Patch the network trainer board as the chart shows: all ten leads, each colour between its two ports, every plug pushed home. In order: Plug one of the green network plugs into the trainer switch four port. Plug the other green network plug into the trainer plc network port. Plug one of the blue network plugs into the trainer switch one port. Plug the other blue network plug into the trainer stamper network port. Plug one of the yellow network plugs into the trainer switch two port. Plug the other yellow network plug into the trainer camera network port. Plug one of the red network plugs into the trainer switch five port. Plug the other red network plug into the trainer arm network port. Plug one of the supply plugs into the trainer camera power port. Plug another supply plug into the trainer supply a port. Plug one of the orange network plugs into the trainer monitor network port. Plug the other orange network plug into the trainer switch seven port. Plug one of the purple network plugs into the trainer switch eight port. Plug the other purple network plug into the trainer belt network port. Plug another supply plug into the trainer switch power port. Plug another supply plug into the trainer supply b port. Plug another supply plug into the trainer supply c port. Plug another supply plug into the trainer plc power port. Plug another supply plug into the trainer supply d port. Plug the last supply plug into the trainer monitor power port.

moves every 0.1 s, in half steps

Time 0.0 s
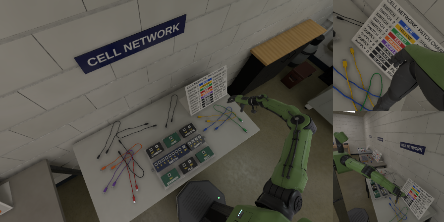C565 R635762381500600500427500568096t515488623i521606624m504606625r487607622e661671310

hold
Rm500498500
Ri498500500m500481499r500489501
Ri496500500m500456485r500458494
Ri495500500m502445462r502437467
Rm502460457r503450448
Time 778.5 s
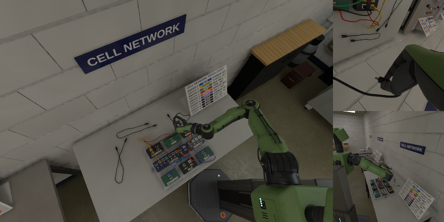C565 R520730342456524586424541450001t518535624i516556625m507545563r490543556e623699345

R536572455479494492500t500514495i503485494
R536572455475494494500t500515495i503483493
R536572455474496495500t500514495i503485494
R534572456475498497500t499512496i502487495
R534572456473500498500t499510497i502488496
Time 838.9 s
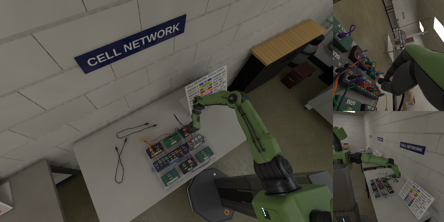C565 R547764332445575463533479408001t516534624i517556626m507545563r490543556e596675345

R561530479505484524500t501512496i502487495
R551522482503488518500t501514495i502485494
R538516486504490513500t500509497i501491496
R521508494502494508500t500508498i500493498
Ri501493498m500500501
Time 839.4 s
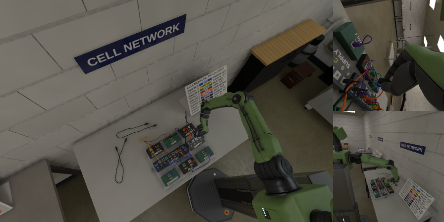C565 R558770328437566460545488411002t516534624i516556626m507545562r490543556e602677346

Rt500508498
Rr500500501
hold
hold
hold
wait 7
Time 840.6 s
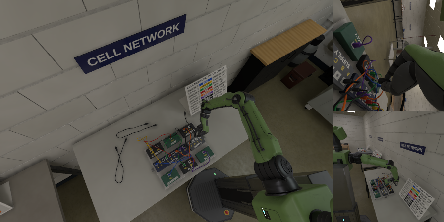C565 R558770328437566459545488411002t516534624i516557626m507545563r490543557e602677346

hold
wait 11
R505516494506504505500
R508534491511512507500
R512548490514520510500
R513554488514526510500t500509497i502489496
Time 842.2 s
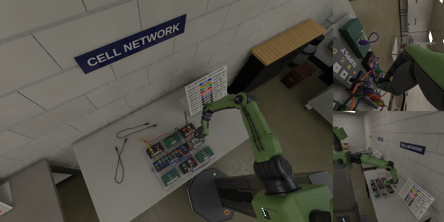C565 R559776327431566469538496407002t516534624i516557626m507545563r490543557e608680345

R509554489511532507500t500511497i502488496r500500499
R506550492507534502500t500512496i502486495
R502546493504534499500t500514495i502485494
R500544494502534499500t501516494i503483493
R500538494500530500500t501517494m500500499
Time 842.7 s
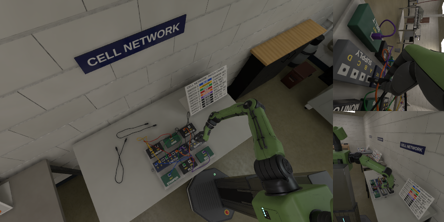C565 R560789326424565496508502400001t516534624i516556626m507545563r490543556e623691340

R501532496500524500500t501514495i503486494
R501524496500518500500t500512496i502487495
R499518496500512500500t500507498i501492497
R499510496500508500500
R499504498i501493498m500500501
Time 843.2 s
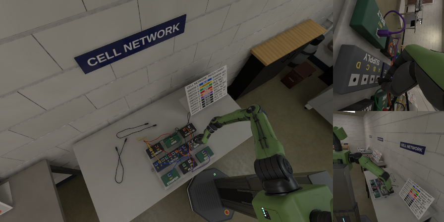C565 R560796325424564507492502400002t516534624i516556625m507545562r490543556e629698336

Rr500500501
hold
hold
hold
R498502499499504496500
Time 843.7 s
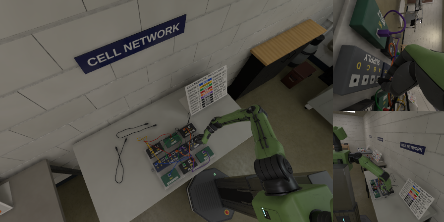C565 R560796325424565508492502400002t516534624i516556626m507545563r490543557e629698336

R498506499496510495500
R498508499497508497500
R499506498498506499500
R499506498
hold
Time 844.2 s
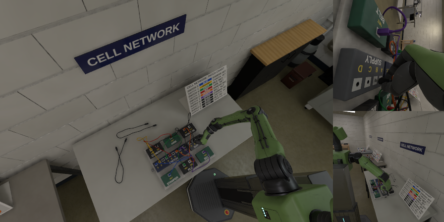C565 R560798325426567510486500401002t515534624i516556626m507545563r490543557e630700335

R501502502502502499500
R499504504
R499502502500502500500t502508498i502491497
R501502502t502510497i502489496
Rt502512496i502487495r500500499
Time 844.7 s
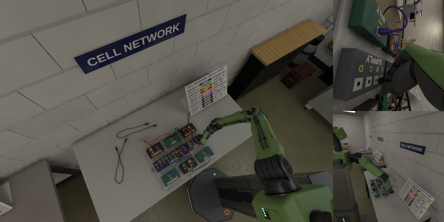C565 R560798326426567511485500401002t516534624i516556626m507545563r490543557e630701335

Rt502514496i502486495
Rt502515495i503485494m500500499
R501502502t503523492i504477490m500499500
R501504504500502500500t505532485i507468482r500500501
R501508504502504499500t504532484i506467481
